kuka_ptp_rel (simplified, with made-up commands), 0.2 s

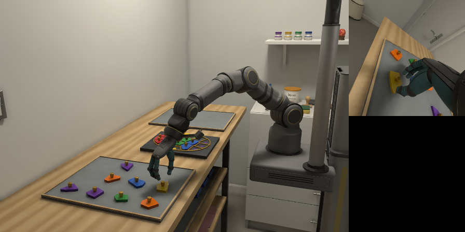R joints -38 47 30 64 -30 38 12, 400 514 55, 0 -1 -100, 53 85 -1, 33, tips 13 17 105, 20 62 106, 5 62 106. Torso joints 526. Base. Camera 29 1360 512, 35 -90 -28, -93 -36 -2

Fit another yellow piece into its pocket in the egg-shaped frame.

PTP_REL {A1 -0.67, A2 1.37, A3 0.13, A4 -1.74, A5 -0.04, A6 0.47, A7 -0.80}
